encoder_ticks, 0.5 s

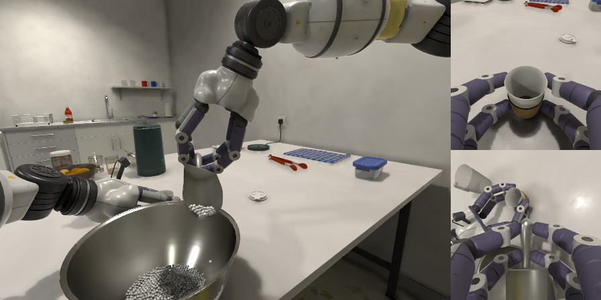R joints 128 -5 -103 77 -68 63 7, 696 276 231, 37 30 -88, -21 -90 -39, 17, tips 30 -20 234, 29 23 235, -29 19 234, -29 -17 233. L joints -66 119 55 92 -18 36 -165, 849 352 53, 41 -77 -48, -88 -47 0, 54, tips 29 40 234, 29 -40 234, -29 -40 234, -29 40 234. Torso joints 468. Camera 196 455 372, 87 -45 -21, -47 -88 -3
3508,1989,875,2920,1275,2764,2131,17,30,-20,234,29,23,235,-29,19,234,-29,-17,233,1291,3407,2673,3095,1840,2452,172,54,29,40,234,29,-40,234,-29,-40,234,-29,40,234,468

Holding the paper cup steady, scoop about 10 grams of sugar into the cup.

3524,2016,864,2961,1298,2772,2258,2,29,9,220,29,-21,212,-29,-20,214,-29,21,213,1292,3408,2672,3095,1840,2452,173,40,29,38,234,29,-36,234,-29,-37,235,-29,37,235,468
